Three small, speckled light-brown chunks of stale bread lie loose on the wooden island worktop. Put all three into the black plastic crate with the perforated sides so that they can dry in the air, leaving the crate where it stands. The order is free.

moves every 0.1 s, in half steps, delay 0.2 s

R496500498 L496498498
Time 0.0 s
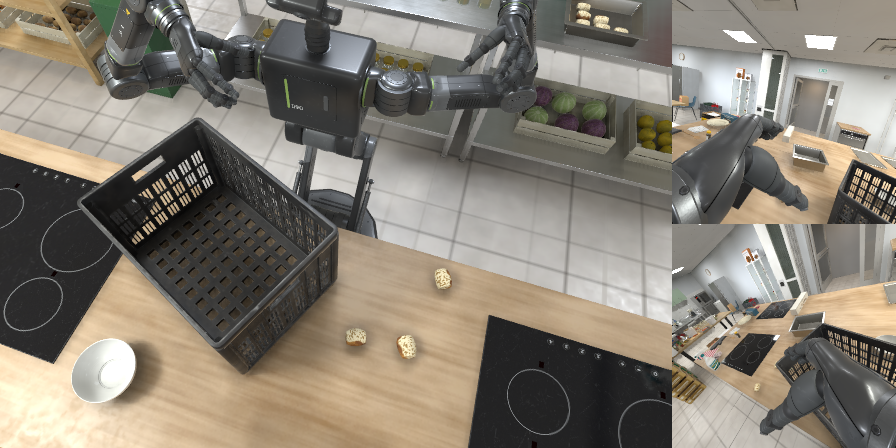C560 R452647416585552496492505400096t515488623i521606624m504606625r487607622l472604602e369686457 L571647418433549444463544582096t515512623i521394624m504394625r487393622l472396602e621708472

hold
Li501500500r500511501l500502501
Li502500500m501500500r500542494l502524507
Li502500500m502500500r502563467l506554496
Lr503550448l507561468
Ll505538455
Ll501511465
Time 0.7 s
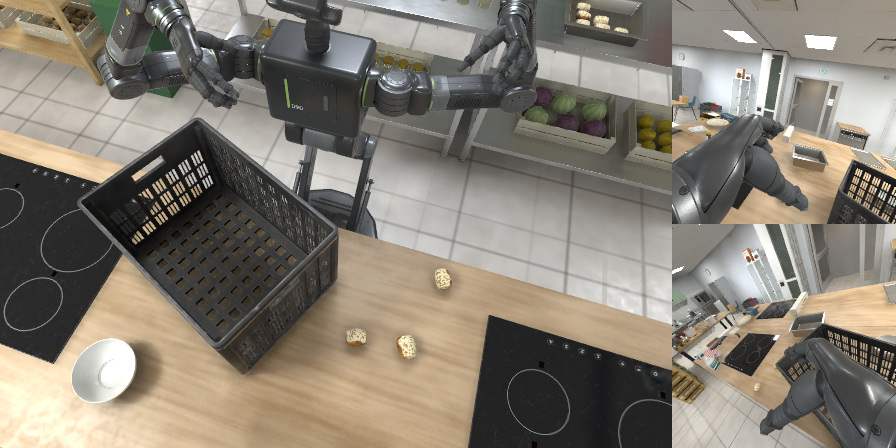C560 R452648416585552496492505400096t515488623i521606624m504606625r487607622l472604602e369686457 L571647418433549444463544582096t515512623i523395624m505394625r488438613l474424609e621708472

Ll500500486
Lr500500498l501500496
R496492498 L496492498r500499496l501499497
R496478500e510488488 L496478500r500500498l501500498e500480496
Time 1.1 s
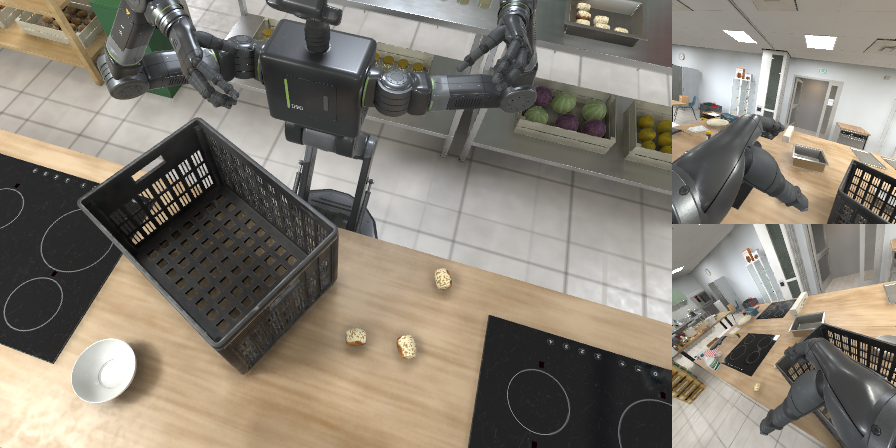C560 R452648416585552496492505400096t515488623i521606624m504606625r487607622l472604602e369686457 L571647418433549444463544582096t515512623i523394624m506394625r490461570l478462563e621708472

R498462500e515476479 L496462500r500500498l500499499e502464492
R498452498e515464481 L498450498r500500498l500499499e502452494
R496454496e512462488 L496452494e502452496
R496464496e508470490 L496460496e502462500
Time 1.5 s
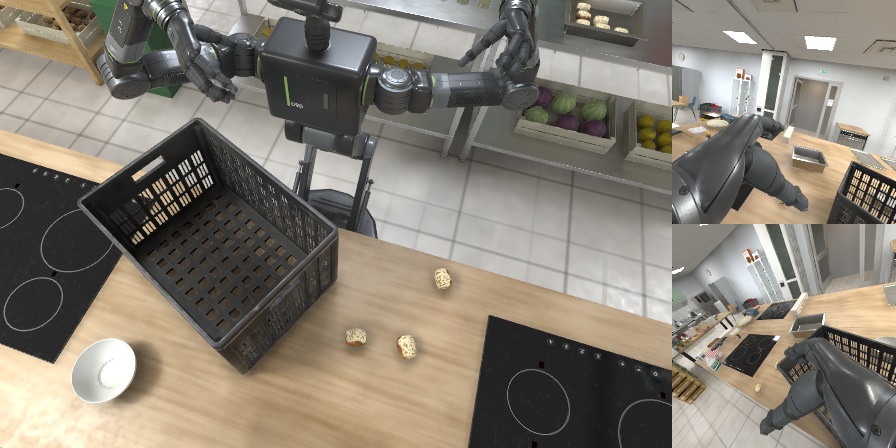C560 R452643417585552496492505400096t515488623i521606624m504606625r487607622l472604602e371684455 L571643418433549444463544582096t515512623i523394624m506394625r490460568l479462560e621704471

R496480496e504484490 L496476498e500478502
Re502496494 L496492498
hold
hold
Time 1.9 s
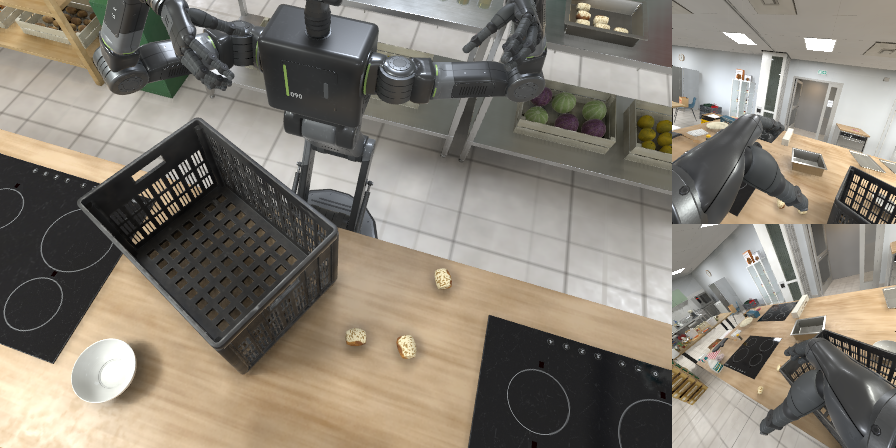C560 R452636416585552496492505400096t515488623i521606624m504606625r487607622l472604602e373678453 L571635418433549444463544582096t515512623i523394624m506394625r490460566l479461559e621696471

hold
hold
L498508498502500498500
L506544498506500492500
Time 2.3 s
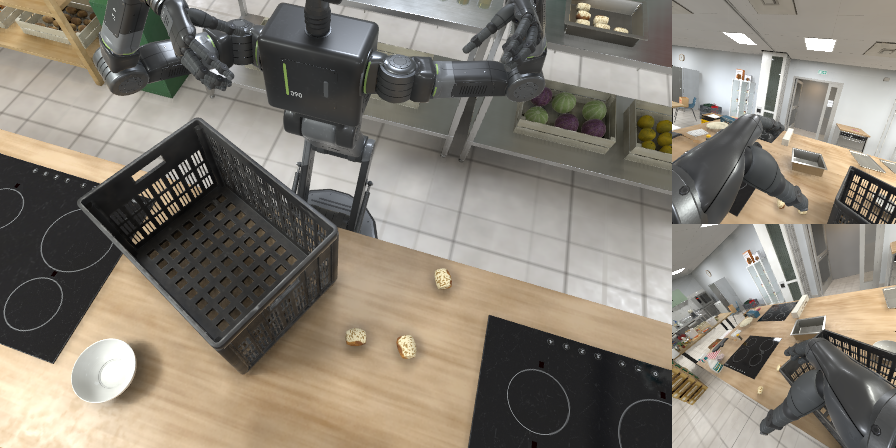C560 R452636416585552496492505400096t515488623i521606624m504606625r487607622l472604602e373678452 L571635418433549444463544582096t515512623i523394624m506394625r490460566l479461559e621696471

L514580496509502486500
L520602493511502484500
L520610489511502484500t500499500i500501500m500501500
L517612483511502482500
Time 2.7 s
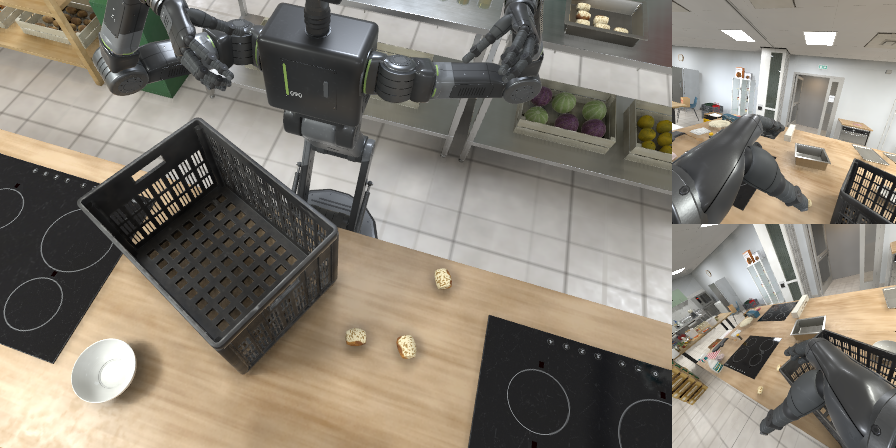C560 R452636416585552496492505400096t515488623i521606624m504606625r487607622l472604602e373678452 L572644417436554446466543584096t515512623i523394624m506394625r490460566l479461559e621702475

L513610478511502482500t500497501i500502501m500503500
L511610474513502482500t500498501
L511612470513502482500t500497501i500503501m500503500
L511610466511502484500t500494501i500504501m500501500
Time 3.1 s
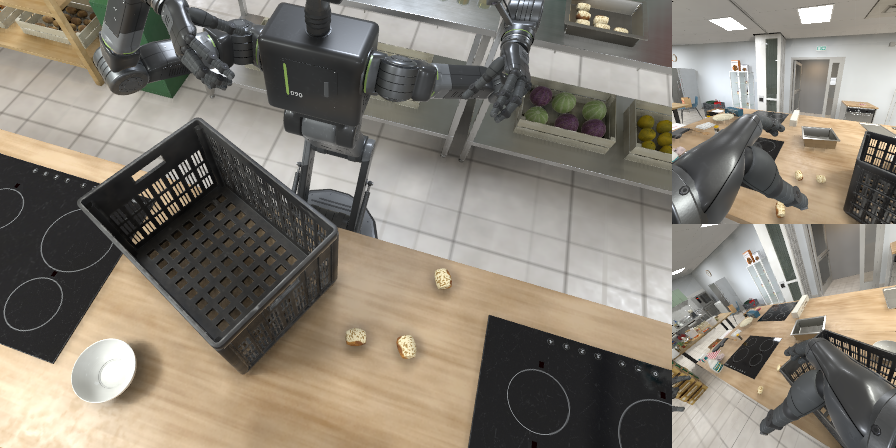C560 R452636417585552496492505400096t515488623i521606624m504606625r487607622l472604602e373678452 L577667415442565452472540587096t515511623i523395625m506395625r490460566l479461559e617717488

L511610464511502484500t500498500i501500500
L509608462509500484500t500499500i501501500m500501500
L507608458509500484500t500493502i500504501m500505501r500500499l500500499
L504604454509502484500t500498500i500503500m500503500r499500500l500501500
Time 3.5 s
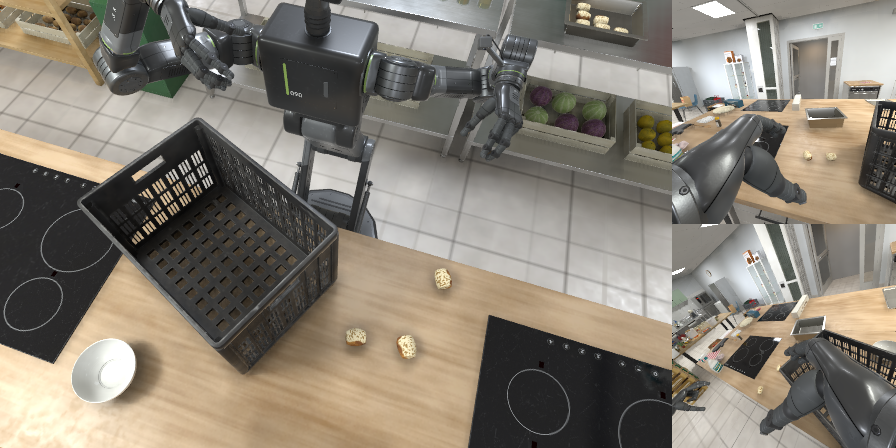C560 R452636416585552496492505400096t515488623i521606624m504606625r487607622l472604602e373678452 L580691409449575458478535591092t515505625i523399626m506398625r490460566l479461559e612726496

L502604450511502484500t500497500i500503500m500505500l500500501
L502604444511500484500i500502499r500500501l500500501
L500602442511500484500t500498499i500503499m500505500
L498600438511500484500i500503500
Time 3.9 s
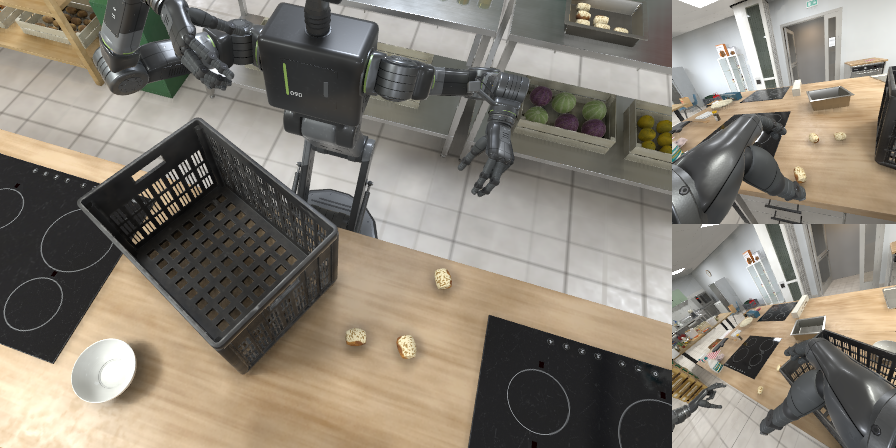C560 R452636417585552496492505400096t515488623i521606624m504606625r487607622l472604602e373678452 L582713400457583465483531594085t515502625i524403626m506402625r490460566l479461559e609729501

L496596434511498484500t500493501i500503501m500504500r500499499l500500499
L493596428511498482500t500499500i500501500m501500500r500500499
L489592424511498482500m501500500
L487588422511498484500
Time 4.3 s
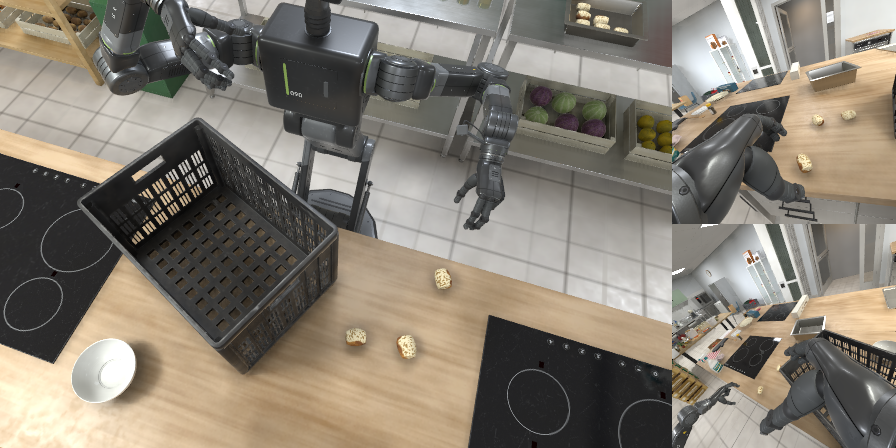C560 R452636416585552496492505400096t515488623i521606624m504606625r487607622l472604602e373678452 L582735388466590472487525596078t515499625i524406626m506407625r490460566l479461560e613725496

L487578424511496484500r500500501l501500501
L488562434509496486500
L490542450506496490500
L493518474
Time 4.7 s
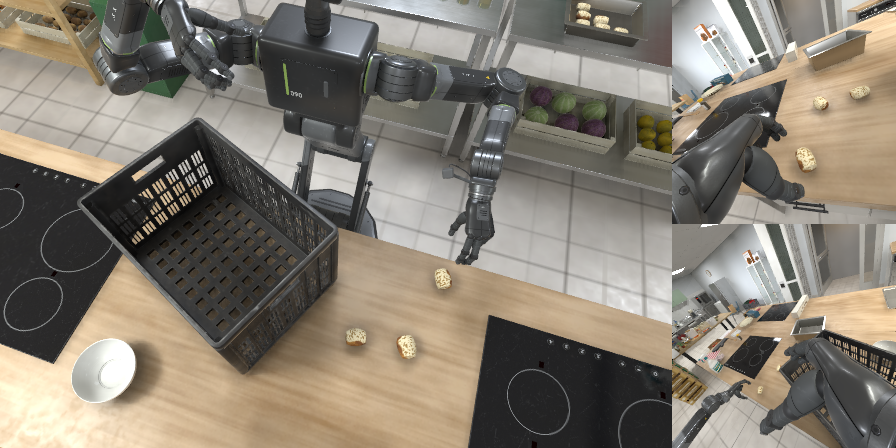C560 R452636416585552496492505400096t515488623i521606624m504606625r487607622l472604602e373678452 L581754374477595480489517598078t515499624i524407625m507407625r490460566l479461559e619717480

R496498502
L498496500
hold
hold
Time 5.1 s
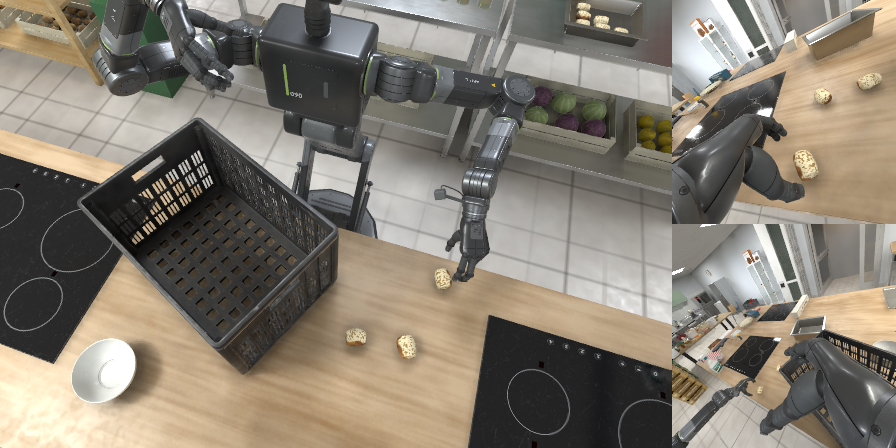C560 R452636416585552496492505400096t515488623i521606624m504606625r487607622l472604602e373678452 L580760367481597483488515598078t515499624i524407625m507407625r490460566l479461560e620714471

L496518494
L492546488
L489568484
L487572482
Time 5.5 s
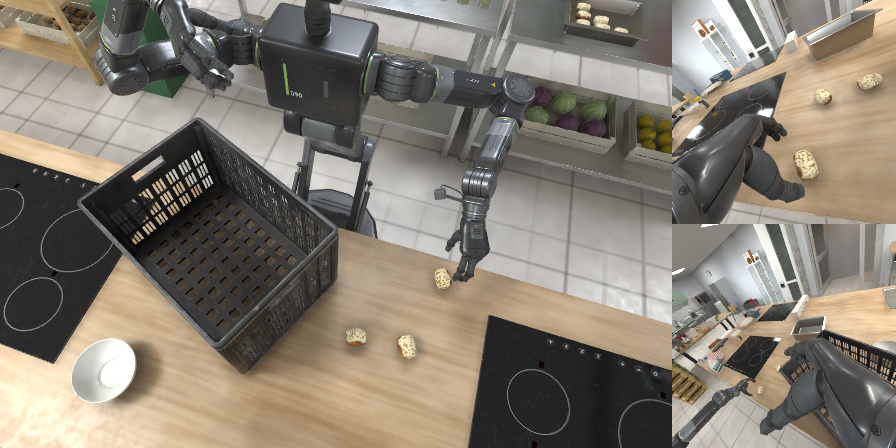C560 R452636416585552496492505400096t515488623i521606624m504606625r487607622l472604602e373678452 L580761367481597482488515598078t515499624i524407625m507407625r490460566l479461560e620714470

L487562484
L490546490t500499500i500501500m500501500
L494526496t500494500i500507500m500507500
Lt500488500i500512500m500512500
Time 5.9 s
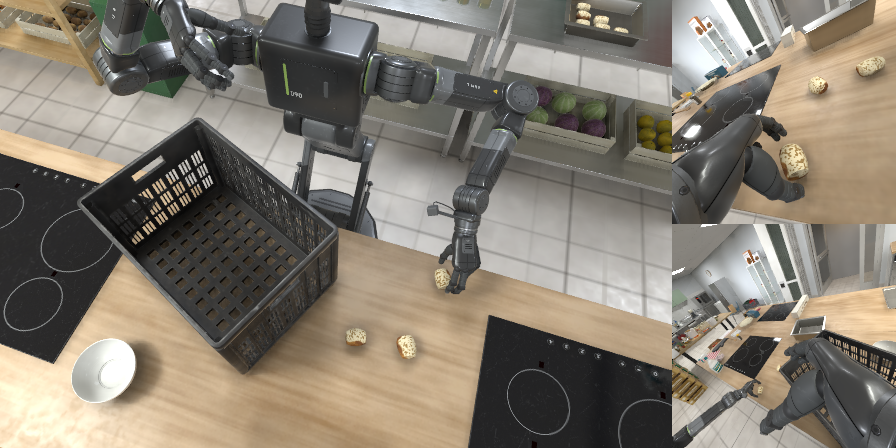C560 R452636416585552496492505400096t515488623i521606624m504606625r487607622l472604602e373678452 L578775364481597483488515598078t515499624i524407625m507407625r490460566l479461560e620712463

Lt500488500i500512500m500512500
Lt500489500i500512500m500512500
Lt500490500i500511500m500511500
Lt500499500i499500500m500501499r500500499l500500499
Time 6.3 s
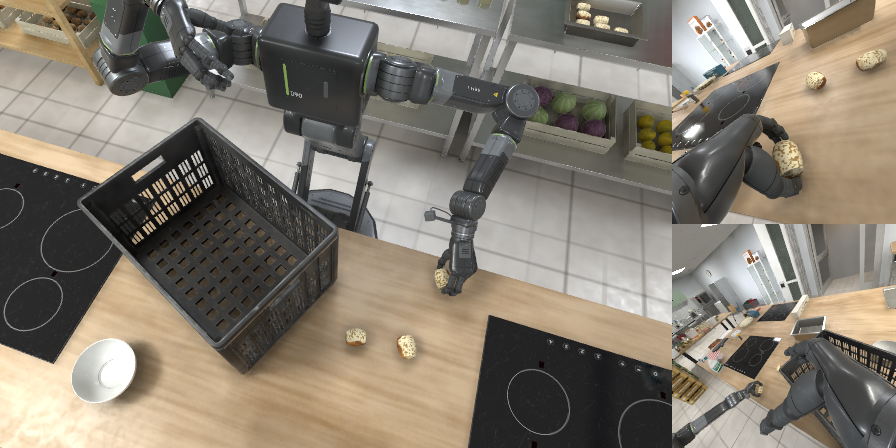C560 R452636416585552496492505400096t515488623i521606624m504606625r487607622l472604602e373678452 L577779363481597482488515598057t515489625i524418625m507418626r490460566l479461560e620711461

Lt500494500i499500500m499501499r500500497l500500498
Lt500494499l500500497
Lt500492499i500504499m500504499r500500497
Lm500505499r500500497l501500497
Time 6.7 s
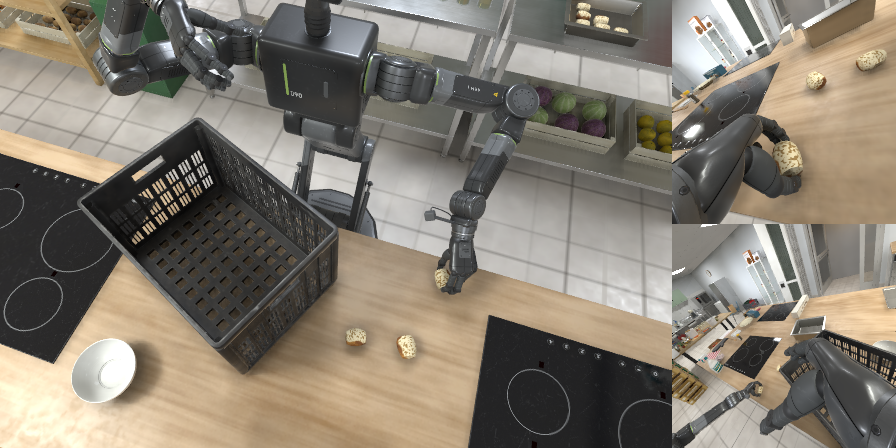C560 R452636416585552496492505400096t515488623i521606624m504606625r487607622l472604602e373678452 L577779363481597482488515598052t515488625i523421626m506421625r490460565l479461559e620711461

Lr500500497
Lr500500497l501499498
Lr500499497l500499498
L494492498
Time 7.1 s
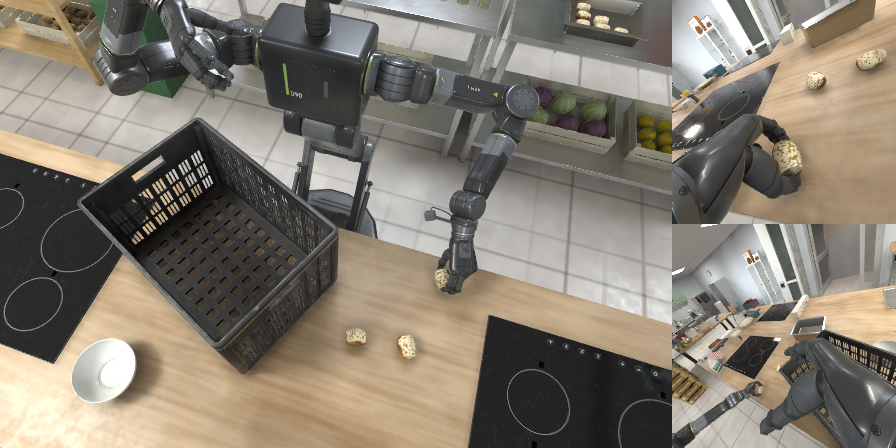C560 R452636416585552496492505400096t515488623i521606624m504606625r487607622l472604602e373678452 L577779363481597483488515598050t515487624i523422625m506421625r490460561l479461555e620711461

L480472493500502498500
L464450487498502494500r499499499l500499499
L447430480498502492500
L435416476500504494500
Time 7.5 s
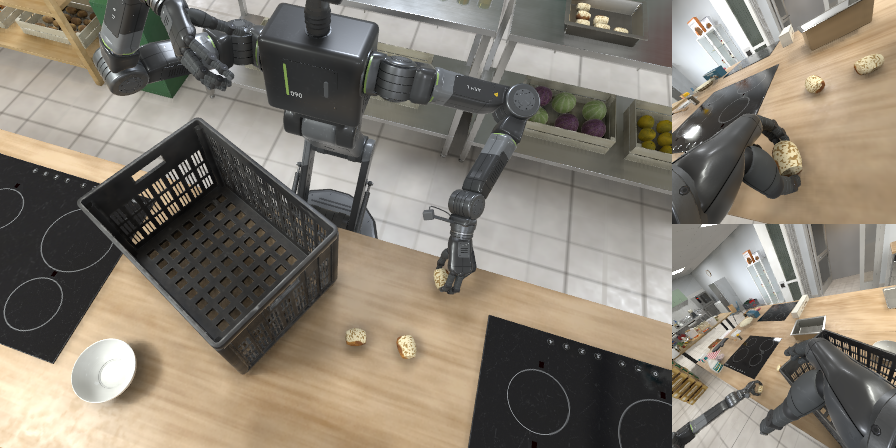C560 R452636416585552496492505400096t515488623i521606624m504606625r487607622l472604602e373678452 L575775362482597482488516598050t515487624i523422625m506421625r490459559l479460553e620711460

L429408475502506494500r500499499l500500499
L431410476502506494500
L431410476502506494500
L431410478502506496500
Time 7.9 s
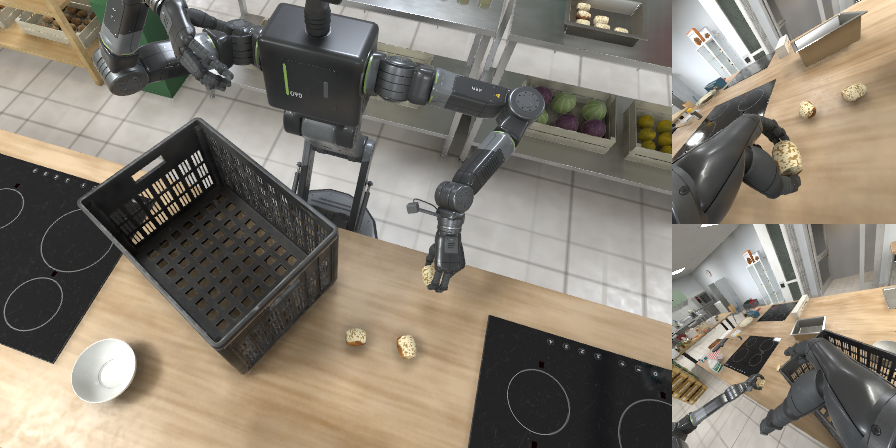C560 R452636416585552496492505400096t515488623i521606624m504606625r487607622l472604602e373678452 L562759357486598483492516598050t515487624i523422625m506421625r490458558l478459552e619706451

L429408477504508496500
L429410479506508496500
L429408477506508498500
L429410479506510498500
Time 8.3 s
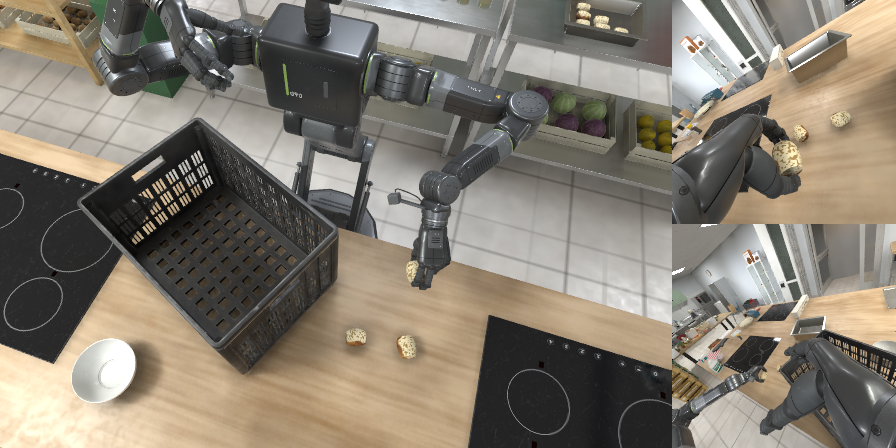C560 R452636416585552496492505400096t515488623i521606624m504606625r487607622l472604602e373678452 L549741352488598485497514599050t515487624i523422625m506421625r490458557l478459552e615697438

L429410481508510500500
L427410481508510500500
L425412483508510500500
L419416485510510500500
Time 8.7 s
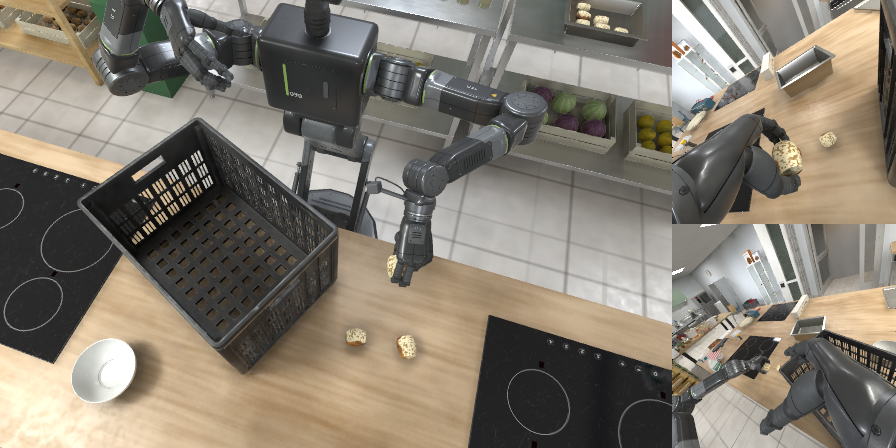C560 R452636416585552496492505400096t515488623i521606624m504606625r487607622l472604602e373678452 L535723348489599491504509600050t515487624i523422625m506421625r490458557l478459552e606685425

L418420489510510500500
L414424493510510500500
L410430497512510500500
L406434501512510500500
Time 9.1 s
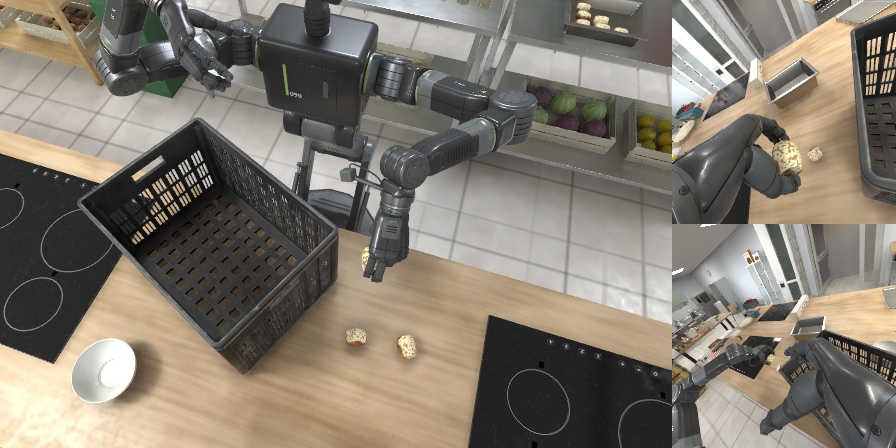C560 R452636416585552496492505400096t515488623i521606624m504606625r487607622l472604602e373678452 L519707345489599499511502599050t515487624i523422625m506421625r490458557l478459552e594673415

L404442505512508500500
L400446512514508500500
L400454514514508498500
L404460515514508498500
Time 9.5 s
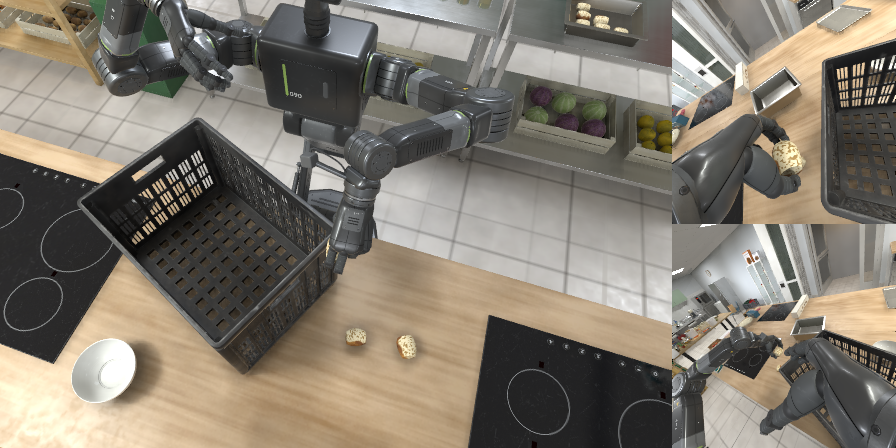C560 R452636416585552496492505400096t515488623i521606624m504606625r487607622l472604602e373678452 L499695345490599509517493598050t515487624i523422625m506421625r490458557l478459552e577663407

L422472515512506500500
L444482514
L474490509502502500500
L494494504
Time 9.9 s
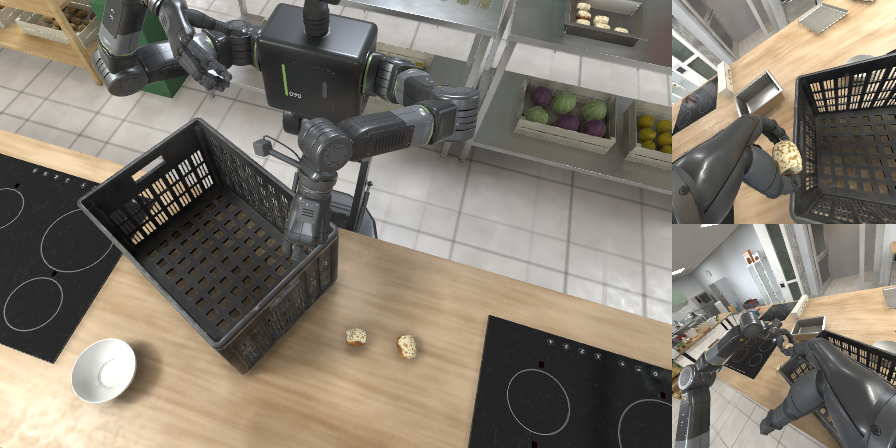C560 R451636416585552496492505400096t515488623i521606624m504606625r487607622l472604602e373678452 L481688348492598519522483596050t515487624i523422625m506421625r490458557l478459552e558657402

hold
hold
hold
L500498502e498486508
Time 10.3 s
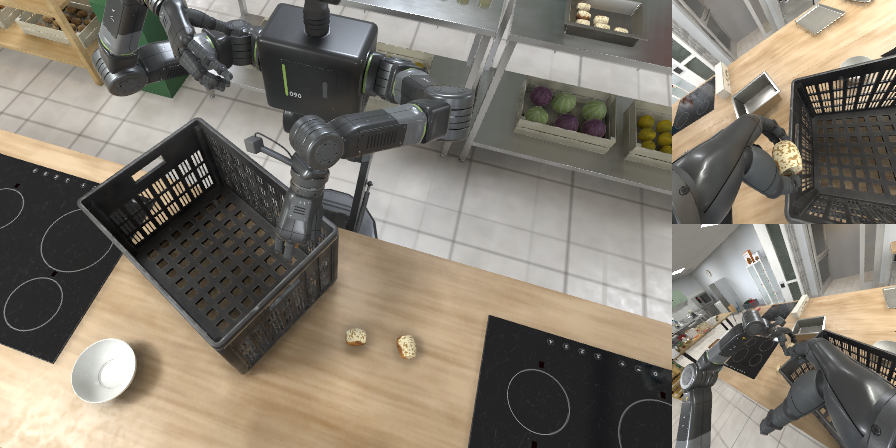C560 R452636416585552496492505400096t515488623i521606624m504606625r487607622l472604602e373678452 L479687349492598520523483596050t515487624i523422625m506421625r490458557l478459552e555657402

Le497468520
L500496504e493458526
Le491458528
Le487458530
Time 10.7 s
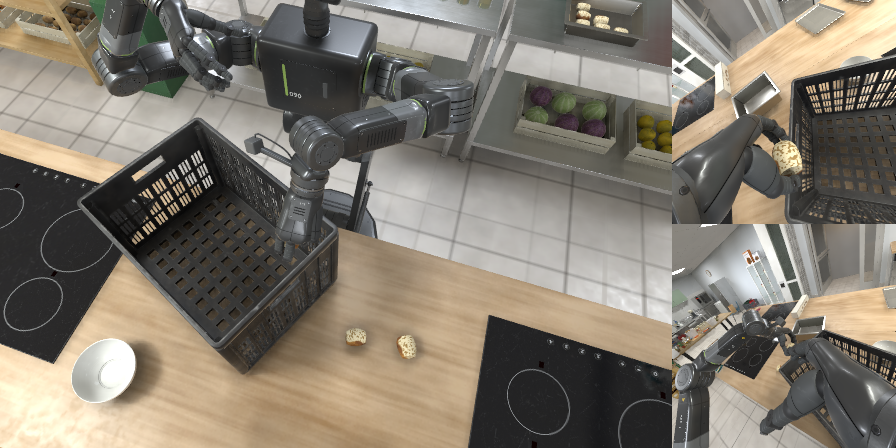C560 R451636416585552496492505400096t515488623i521606624m504606625r487607622l472604602e373678452 L479687349492598520523483596050t515487624i523422625m506421625r490458557l478459552e555654403

Le483458531
Le481462531
Le479462531
Le477466529
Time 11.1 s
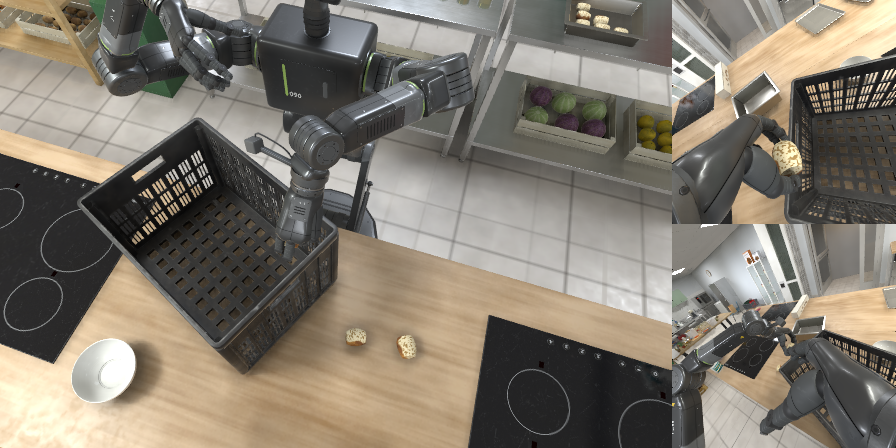C560 R451636416585552496492505400096t515488623i521606624m504606625r487607622l472604602e373678452 L479687349492598520523482596050t515487624i523422625m506421625r490458557l478459552e552645409

hold
hold
hold
hold
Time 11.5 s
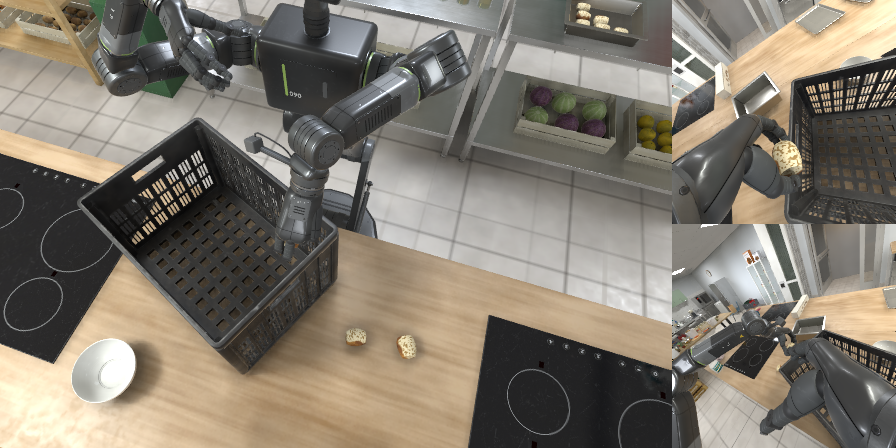C560 R451636416585552496492505400096t515488623i521606624m504606625r487607622l472604602e373678452 L479687349492598520523483596050t515487624i523422625m506421625r490458557l478459552e549639415

L486512512502496500500
L461534527502494500500
L437554542504492498500
L428566547504490496500
L430572545504490496500
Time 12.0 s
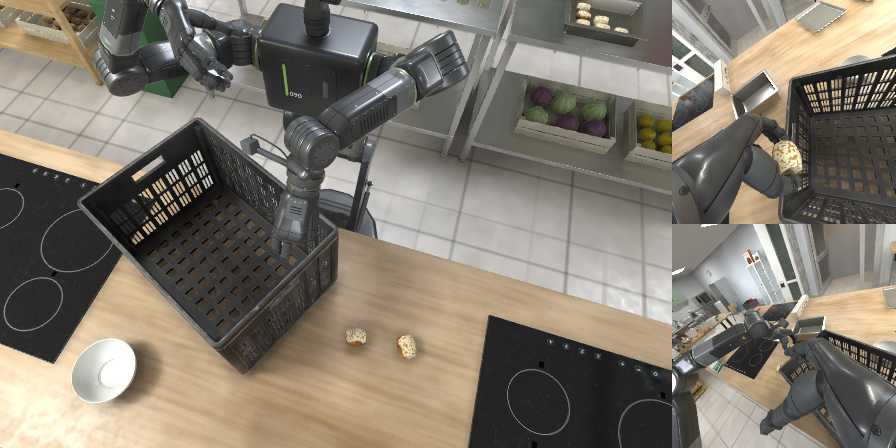C560 R452636416585552496492505400096t515488623i521606624m504606625r487607622l472604602e373678452 L476690351491598520520482596050t515487624i523422625m506421625r490458557l478459552e547639415

L433576540506490496500
L437580536506488498500
L441584532508488496500
L447588524508486496500
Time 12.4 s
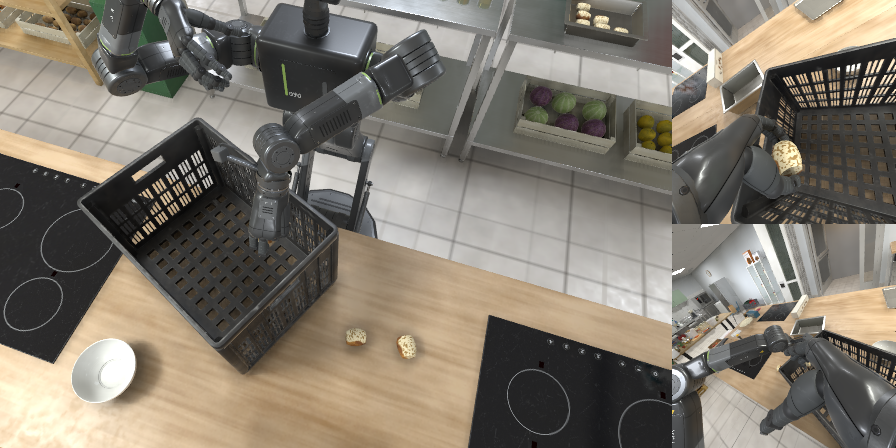C560 R451636416585552496492505400096t515488623i521606624m504606625r487607622l472604602e373678452 L461705359493597523513478597050t515487624i523422625m506421625r490458557l478459552e535639414

L453594518508486496500
L458598513508486496500
L462600509510486494500
L466602505510486494500
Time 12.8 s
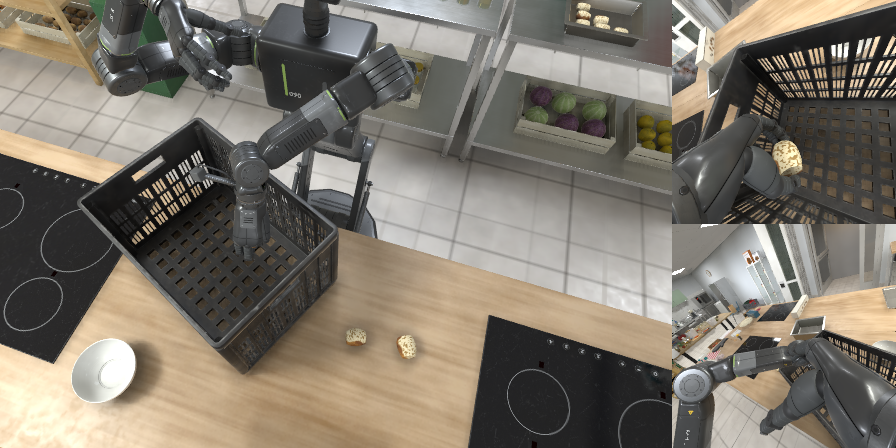C560 R451636416585552496492505400096t515488623i521606624m504606625r487607622l472604602e373678452 L450723365494596528503472596050t515487624i523422625m506421625r490458557l478459552e521645411

L470602503508488494500
L474606501506488494500
L476604499504488494500
L480598497504488494500
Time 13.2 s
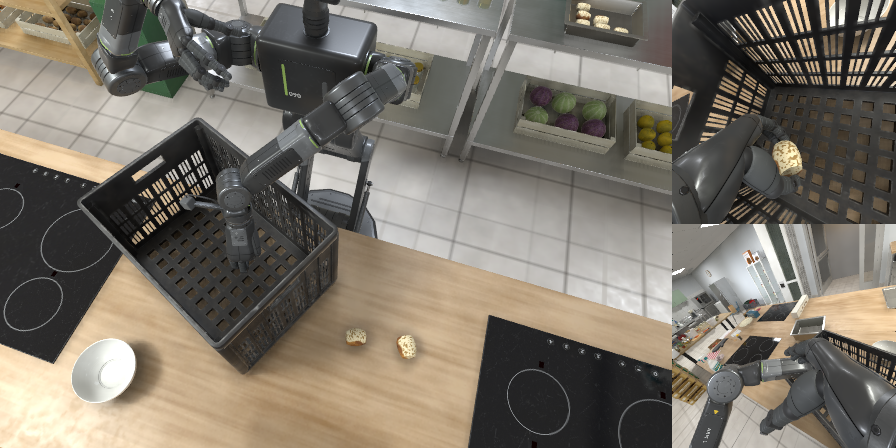C560 R451636416585552496492505400096t515488623i521606624m504606625r487607622l472604602e373678452 L442744366495594534493466594050t515487624i523422625m506421625r490458557l478459552e508658406

L482588497504490494500
L488568496502492496500
L492552498
L498528500500498500500t500497500i500502500m500502500
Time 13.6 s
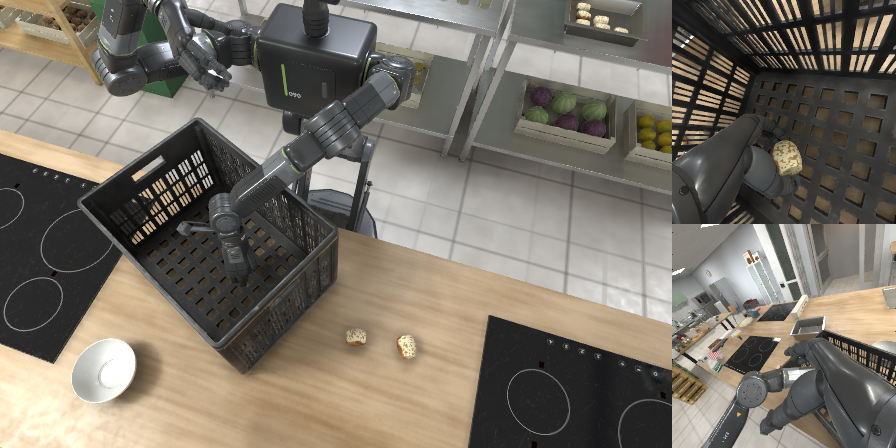C560 R451636416585552496492505400096t515488623i521606624m504606625r487607622l472604602e373677452 L437765365497593537484463591050t515487624i523422625m506421625r490458557l478459552e498675403

L500510502500498500500t500501500i500499500m500499500
hold
Lt500501500i500498500m500498500
Lt500502500i500498500m500498500
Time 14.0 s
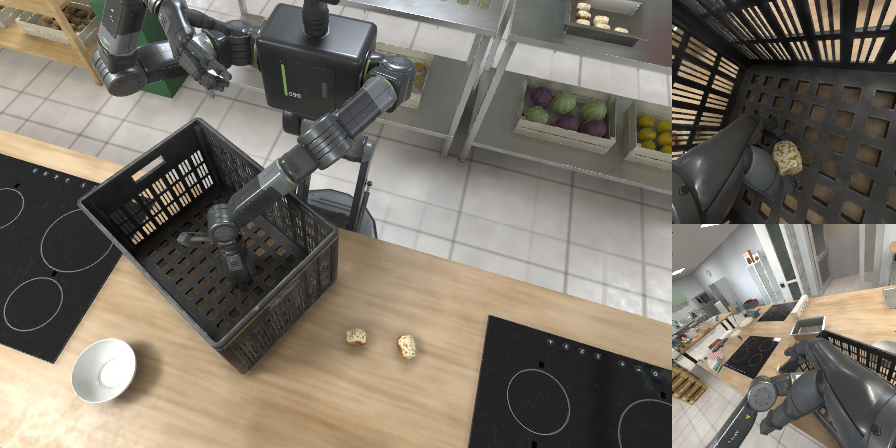C560 R451636416585552496492505400096t515488623i521606624m504606625r487607622l472604602e373677452 L436772365497593538481463591051t515488624i523422625m506421625r490458557l478459552e495682403

Lt500503500i500497500m500497500
Lt500507500i500492500m500493500r500500502l500500502
Lt500505500l501503503
Lr500501506l501502505
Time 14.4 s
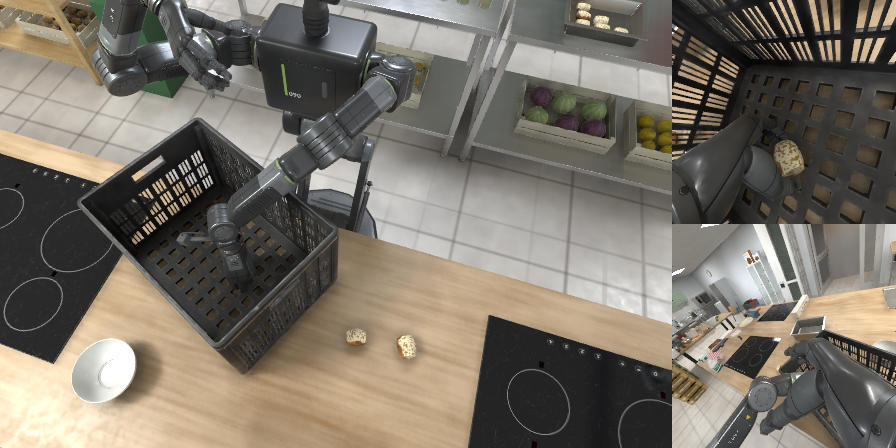C560 R451636416585552496492505400096t515488623i521606624m504606625r487607622l472604602e373678452 L435772365497593537481463591056t515490624i524419625m506418625r490458557l478459552e495682403

Lr500500504l500500503
Lr500499503l500500503
Lr500500502
Ll500500502
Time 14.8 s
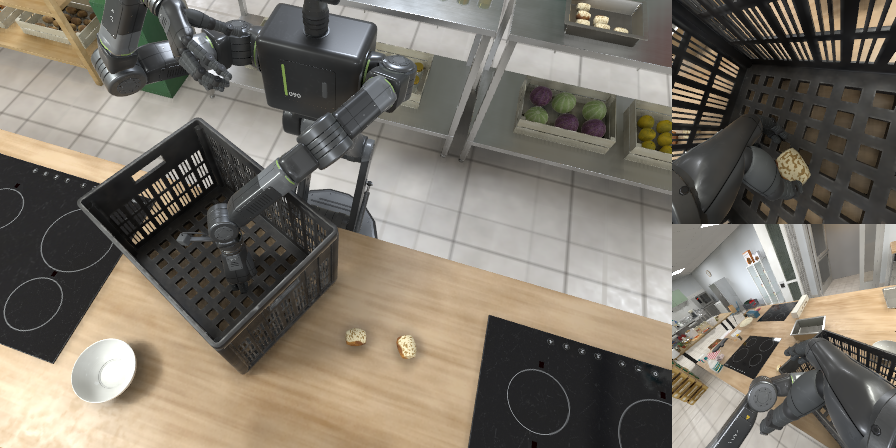C560 R451636416585552496492505400096t515488623i521606624m504606625r487607622l472604602e373678452 L435772365497593537481463591068t515495624i524412625m506412625r490459563l479461557e495682403

Ll501500502
Lr500501501
L504492502500502500500
L506468502498504502500r500501501
L508436502496508504500
L512406502496514506500
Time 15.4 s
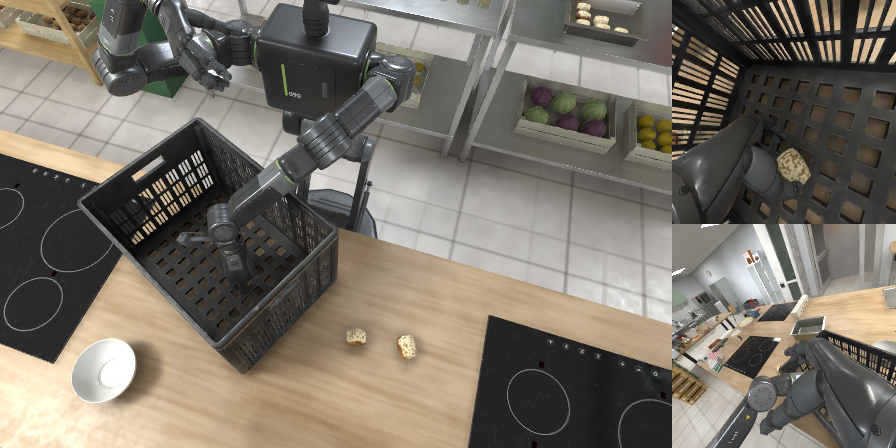C560 R451636416585552496492505400096t515488623i521606624m504606625r487607622l472604602e373678452 L436772365497593538481463591068t515495624i524412625m506412625r490459565l479461560e495681403

L518392503494518506500
L526384499492518508500
L530384497492518508500
L538386493490518508500
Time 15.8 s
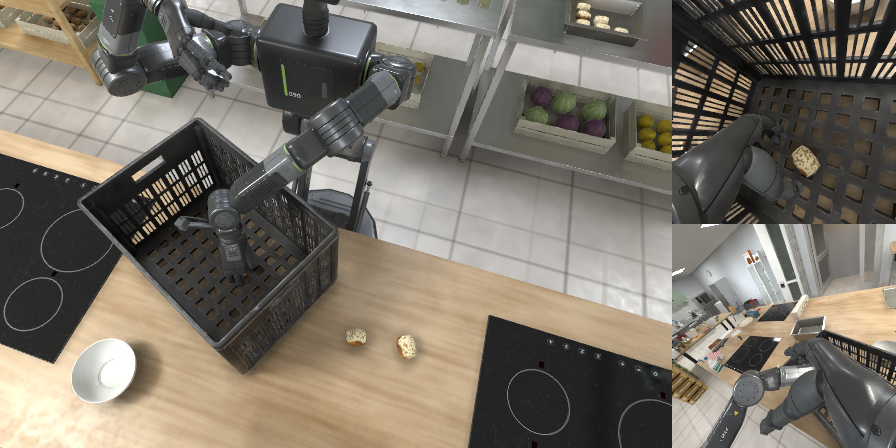C560 R451636416586552496492505400096t515488623i521606624m504606625r487607622l472604602e373677452 L437756365497594535490465593068t515495624i524412625m506412625r490460566l479461560e502669404

L542388491488518506500i500499500m500499500
L550390486488518506500
L555394484486518506500m500499500
L561400480484518507500m500499500
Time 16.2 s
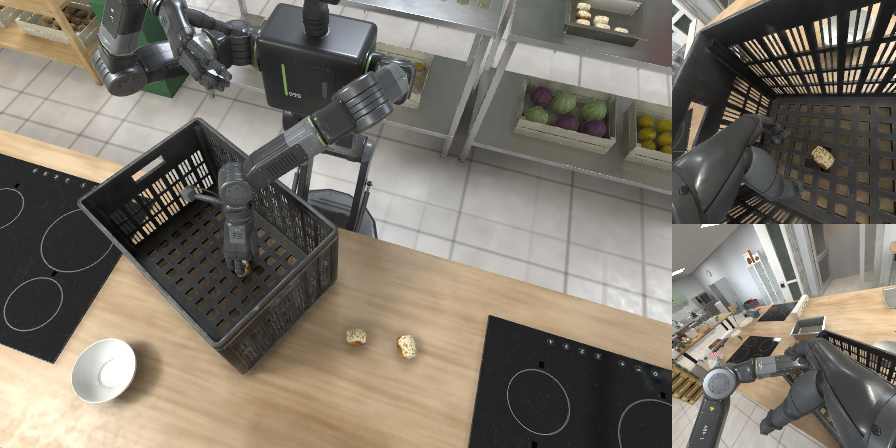C560 R451636416586552496492505400096t515488623i521606624m504606625r487607622l472604602e373678452 L444733363496596528504472596068t515495624i524412625m506412625r490460566l479461560e516654406

L565404478484518507500t500501500i500499500m500499500
L569410474484518507500
L575414471482516507500m500499500
L585422467478516507500
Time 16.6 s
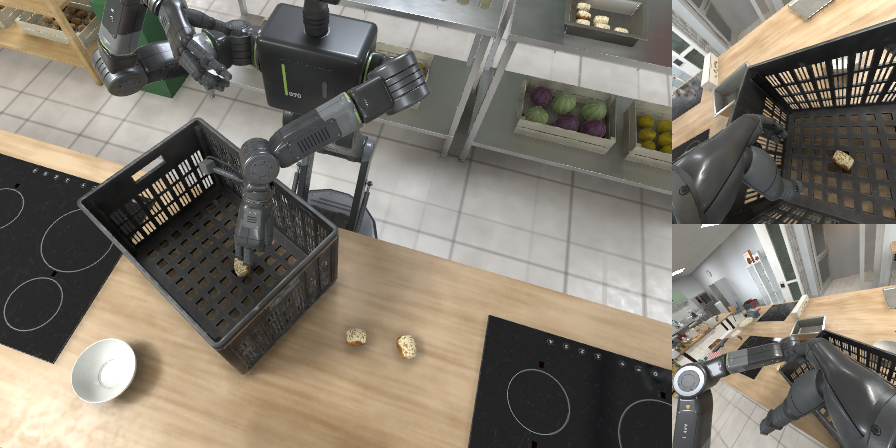C560 R451636416586552496492505400096t515488623i521606624m504606625r487607622l472604602e373678452 L456712358494598518517483597069t515495624i524411625m506411625r490460566l479461560e533644409

L589436465478514505500t500501500i500499500m500499500
L597454459478510505500
L602474452478508505500t500501500i500499500m500499500
L600500450478504503500
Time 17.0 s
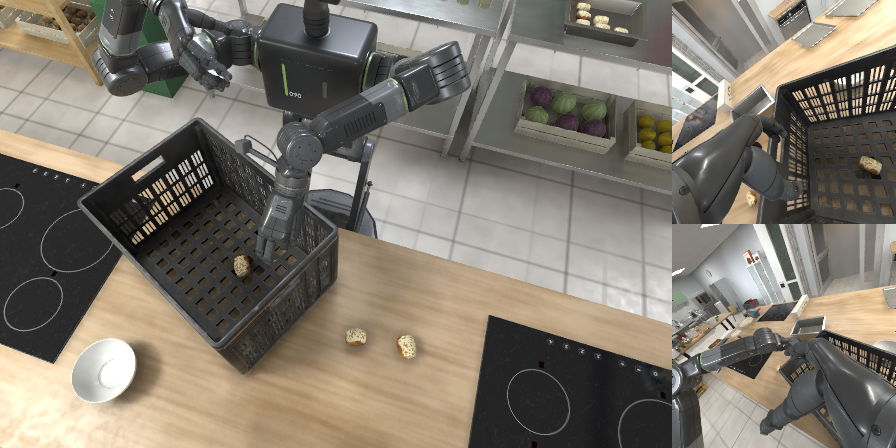C560 R451636416585552496492505400096t515488623i521606624m504606625r487607622l472604602e373678452 L472697351491600505529498596071t515496624i524410625m506410625r490460566l479461560e552642412

L598522448480498503500t500501500i500499500m500499500
L592544451482494505500
L586560453484492505500t500501500i500499500m500499500
L581570457486490504500t500501500
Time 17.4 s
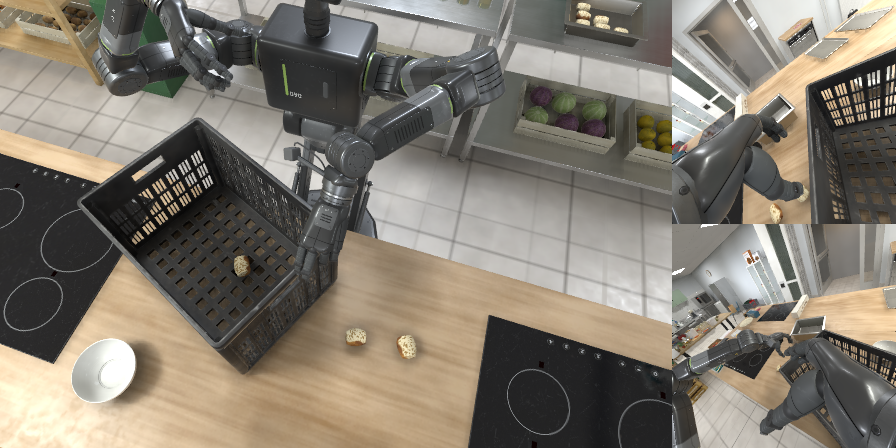C560 R452636416585552496492505400096t515488623i521606624m504606625r487607622l472604602e373678452 L492696340489599490531513594073t515497624i524409625m506409625r490460566l479461560e569647414

L575574461488490504500t500501500i500499500m500499500
L573578465490488506500t500501500
L575578469494486506500t500501500i500499500m500499500
L577582473496486506500
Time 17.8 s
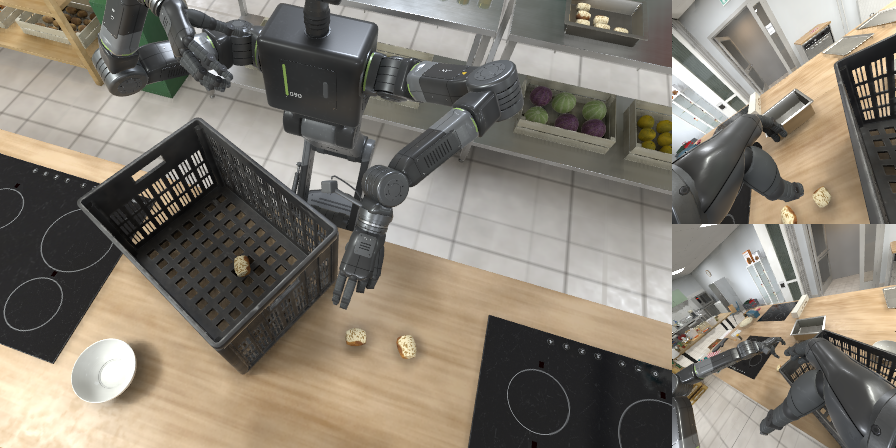C560 R452636416585552496492505400096t515488623i521606624m504606625r487607622l472604602e373678452 L509710330486597480525523594075t515498624i524408625m506408625r490460566l479461560e581656414

L575580475498486508500
L577584479500484510500
L577582483502482510500
L578584487504482510500
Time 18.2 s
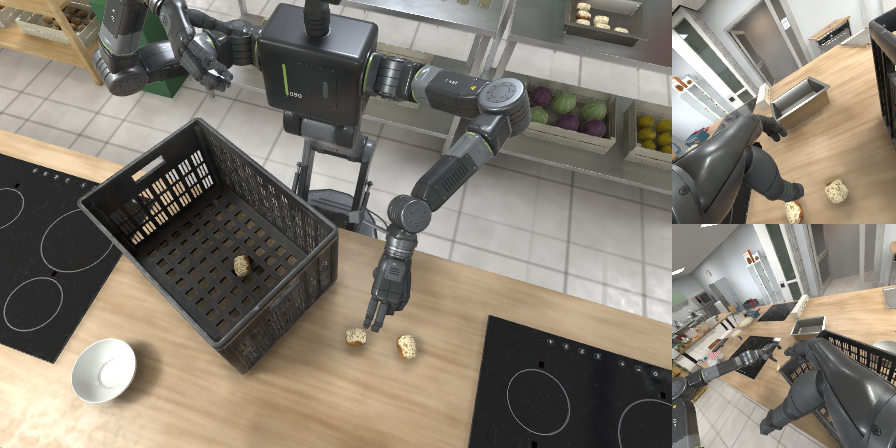C560 R452636416585552496492505400096t515488623i521606624m504606625r487607622l472604602e373678452 L524727324483596476515527595076t515499624i524408625m506407625r490460566l479461560e589667413

L578584491506482510500
L574582495508482510500
L570578498508484510500
L558566500508486508500
